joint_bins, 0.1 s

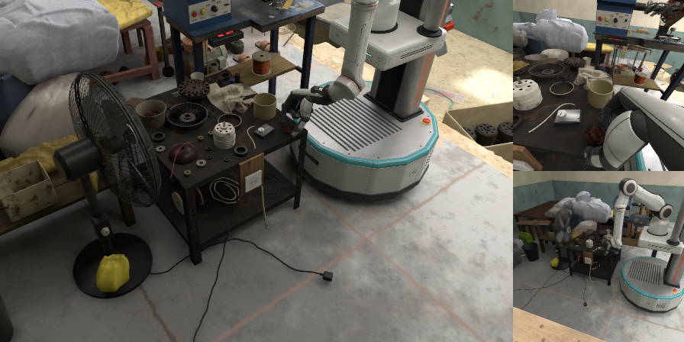R joints -35 54 125 116 -53 53, 474 53 433, 46 -7 -89, -12 -99 1, 39, tips 21 24 177, 22 106 178, 9 62 105, -14 57 94, -31 55 84. Torso joints 296. Camera 1324 1106 1447, -41 -61 -68, -84 55 1

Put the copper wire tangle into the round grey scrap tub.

128 128 128 128 128 128 45 128 128 128 128 126 128 128 128 128 128 128 128 128 128 128 128
